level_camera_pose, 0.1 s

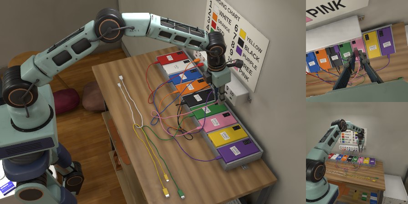R 258 902 910, 20 98 8, 37 0 -93, 15. Base. Camera 1087, -1 71 70, 100 1 0
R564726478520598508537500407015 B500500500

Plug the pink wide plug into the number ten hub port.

R567726479521597508537500407000
